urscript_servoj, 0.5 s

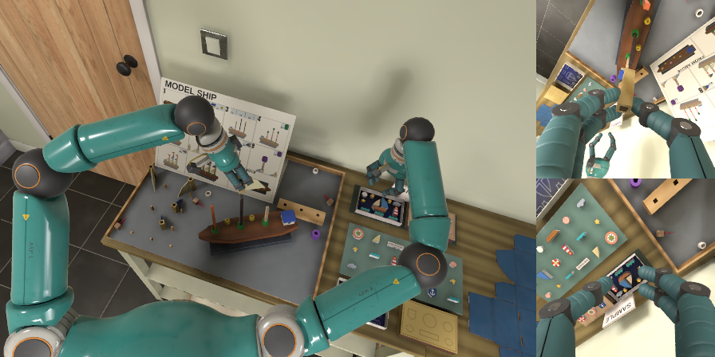R joints 139 99 -97 71 104 -105 -33, 486 -544 1046, 1 0 -100, 83 55 1, 29, tips 0 -24 145, 12 23 147, -12 23 147. L joints 155 36 -80 77 -51 81 101, 423 -143 1169, 6 -38 -92, 93 36 -9, 8, tips 0 13 145, 12 -13 147, -12 -11 146. Torso joints 377. Base. Camera -24 -144 1839, 55 -8 -83, -2 -100 8
servoj([2.4216, 1.7294, -1.6972, 1.2343, 1.8156, -1.8363, -0.5750]) # right
rq_move(196) # right
set_thumb([0.000, -0.024, 0.145]) # right
set_index([0.012, 0.023, 0.147]) # right
set_middle([-0.012, 0.023, 0.147]) # right
servoj([2.7126, 0.6349, -1.3903, 1.3361, -0.8901, 1.4107, 1.7648]) # left
rq_move(239) # left
set_thumb([0.000, 0.013, 0.145]) # left
set_index([0.012, -0.013, 0.147]) # left
set_middle([-0.012, -0.011, 0.146]) # left
set_torso([0.377])
set_base([0.000, 0.000, 0.0000])

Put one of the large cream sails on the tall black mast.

set_index([0.012, 0.024, 0.147]) # right
set_middle([-0.012, 0.022, 0.147]) # right
servoj([2.6507, 0.6489, -1.3951, 1.4214, -0.9207, 1.3463, 1.7305]) # left
rq_move(255) # left
set_thumb([0.000, 0.003, 0.141]) # left
set_index([0.012, -0.003, 0.143]) # left
set_middle([-0.012, -0.006, 0.144]) # left
set_base([0.000, 0.000, -0.0002])
